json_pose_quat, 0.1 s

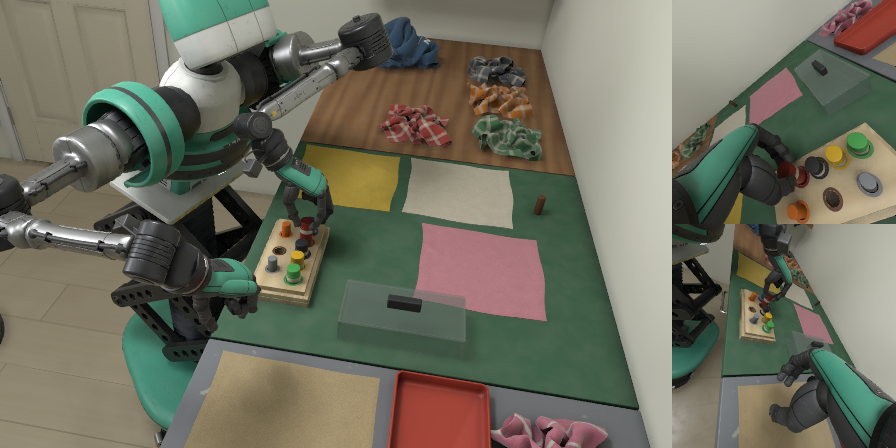R 446 -398 977, 0 1 -100, 24 97 1, 33, tips 15 23 125, 23 71 126, 6 71 125, -10 40 66, -21 39 59. L 385 -77 928, 0 0 -100, -90 -44 0, 17, tips 15 -30 124, 23 -59 125, 6 -64 125, -10 -43 56, -22 -42 51. Base. Camera 889 -875 1643, -38 70 -60, 86 51 5
{"right": {"position": [0.446, -0.398, 0.977], "rotation": [0.001, -0.120, -0.993, -0.004], "gripper": 0.033, "thumb": [0.015, 0.023, 0.125], "index": [0.023, 0.071, 0.126], "middle": [0.006, 0.071, 0.125], "ring": [-0.010, 0.040, 0.066], "little": [-0.021, 0.039, 0.059]}, "left": {"position": [0.385, -0.077, 0.928], "rotation": [0.000, 0.848, -0.530, -0.001], "gripper": 0.017, "thumb": [0.015, -0.030, 0.124], "index": [0.023, -0.059, 0.125], "middle": [0.006, -0.064, 0.125], "ring": [-0.010, -0.043, 0.056], "little": [-0.022, -0.042, 0.051]}, "base": [0.000, 0.000, 0.000]}

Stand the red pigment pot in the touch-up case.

{"right": {"ring": [-0.010, 0.041, 0.066], "little": [-0.021, 0.040, 0.059]}, "left": {"position": [0.385, -0.076, 0.927], "gripper": 0.002, "thumb": [0.015, -0.043, 0.120], "index": [0.022, -0.054, 0.123], "middle": [0.006, -0.056, 0.122], "ring": [-0.011, -0.043, 0.056], "little": [-0.022, -0.042, 0.050]}}
